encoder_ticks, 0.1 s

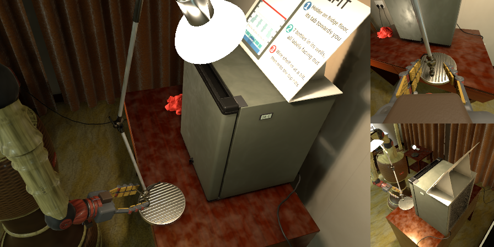R joints 53 39 32 101 -84 -61 8, 531 -256 865, 78 40 -47, 46 -89 0, 66. Torso joints 266. Base. Camera 561 -840 1780, 15 71 -69, 98 -17 5
2646,2493,2414,3202,1097,1354,2137,66,266,0,0,2048

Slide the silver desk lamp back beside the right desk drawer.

2709,2454,2404,3237,1025,1346,2154,90,266,0,0,2048
